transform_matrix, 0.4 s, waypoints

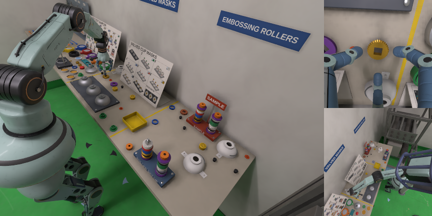R 478 426 57, 0 0 -100, 46 89 1, 60, tips 0 -38 147, 33 19 147, -33 19 146. Base. Camera -3 -640 678, 57 51 -65, 73 -67 11
matrix: -0.887 0.462 0.005 0.478 0.462 0.887 0.004 0.426 -0.002 0.006 -1.000 0.057; gripper: 0.060; thumb: 0.000 -0.038 0.147; index: 0.033 0.019 0.147; middle: -0.033 0.019 0.146
base: 0.000 0.000 0.000

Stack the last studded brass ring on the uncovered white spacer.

matrix: -0.887 0.462 0.007 0.481 0.462 0.887 0.007 0.426 -0.003 0.010 -1.000 0.016; middle: -0.033 0.020 0.146
